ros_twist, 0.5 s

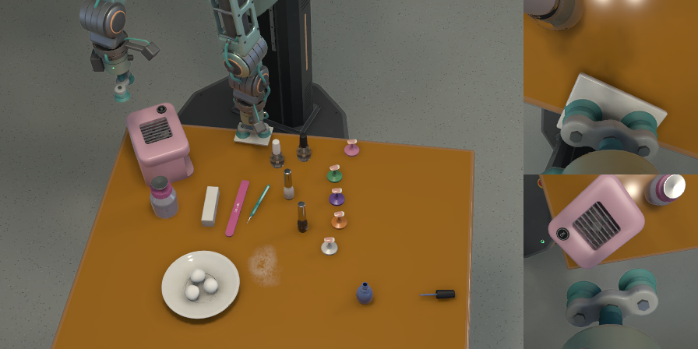R 529 37 244, 1 4 -100, 91 41 3, 40. L 358 225 8, 1 -1 -100, 46 -89 1, 0. Camera 1433 943 1528, -51 -34 -79, -48 88 -6

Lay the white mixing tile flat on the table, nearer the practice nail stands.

right_twist: {linear: {x: 0.000, y: 0.000, z: 0.000}, angular: {x: 0.00, y: 0.00, z: 0.00}}
right_gripper: {position: 0.040}
left_twist: {linear: {x: 0.008, y: 0.056, z: 0.176}, angular: {x: 0.00, y: 0.00, z: 0.00}}
left_gripper: {position: 0.000}
